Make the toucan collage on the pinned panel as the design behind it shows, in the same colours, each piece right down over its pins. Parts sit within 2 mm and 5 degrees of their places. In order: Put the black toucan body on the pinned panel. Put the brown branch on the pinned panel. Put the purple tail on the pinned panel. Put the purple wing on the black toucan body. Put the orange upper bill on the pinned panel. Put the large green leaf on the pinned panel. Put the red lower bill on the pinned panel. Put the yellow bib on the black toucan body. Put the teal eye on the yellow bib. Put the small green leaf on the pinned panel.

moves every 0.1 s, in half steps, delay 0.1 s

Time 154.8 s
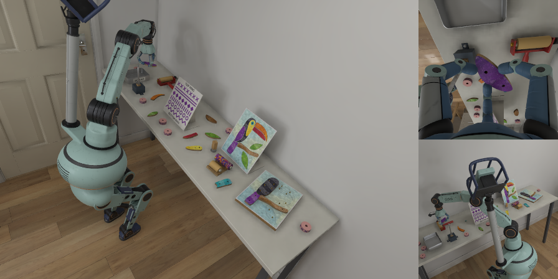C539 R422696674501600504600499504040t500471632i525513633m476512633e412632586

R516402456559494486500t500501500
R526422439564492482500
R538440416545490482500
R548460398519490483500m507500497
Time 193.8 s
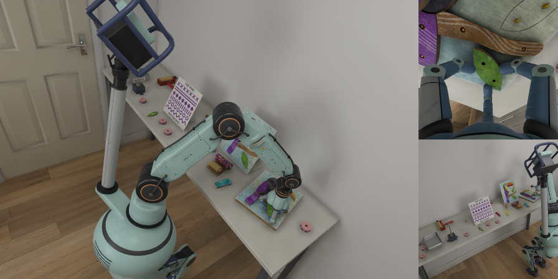C539 R601736424499600500570501429044t500468634i526514632m476513632e531623430

hold
hold
hold
R500498500t500501500i497498499m502500499
R500496500t500501500i499500500m501500500
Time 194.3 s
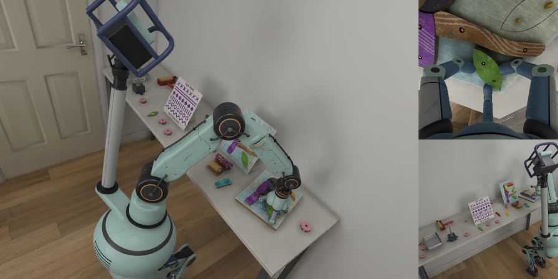C539 R601736424499600500570501429043t500468634i526514632m476513632e532623430

R500496500t500498503i502501500m498501500
R500496500t500497504i503502502m496502501
R500494500
R500492500t500499500i503502503m496503504
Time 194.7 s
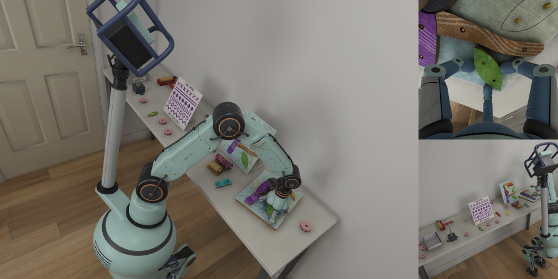C539 R601736424499600500570501429048t500466637i528515633m474514632e531622430

R498482503500498496500
R492470509500494488500
R476458525500484472500m499501501
R459454543500472456500
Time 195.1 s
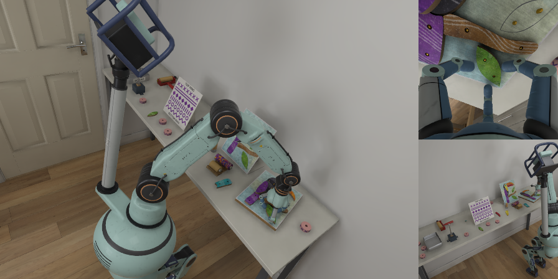C539 R601732425503600500571498430054t500465637i530517636m470517636e527620430

R448462553499460446500
R445474558497452445500
R444482560489444459500i500500501
R441486565480436474500
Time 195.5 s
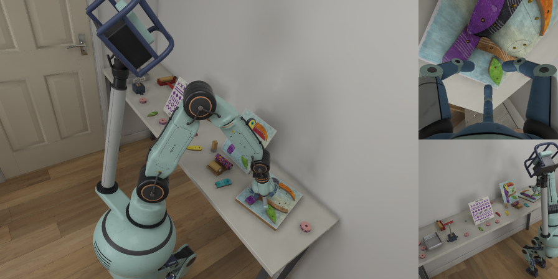C539 R591723436539592506582469452054t500465637i530517636m469517637e503608433

R441490570478430487500
R443492569476426493500
R446494568474424494500
R446496568472424493500
